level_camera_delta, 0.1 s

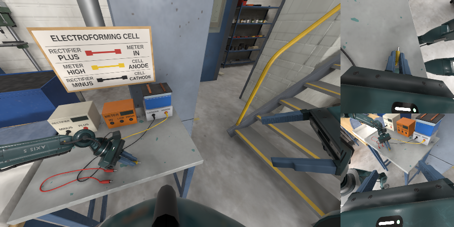R 235 208 166, -78 52 35, 37 -7 93, 110. L -162 473 251, 69 72 -2, -3 0 -100, 11. Base. Camera 489, 0 63 78, 100 0 0

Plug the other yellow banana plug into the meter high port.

R500500500 L500495501500499500489 B500500500
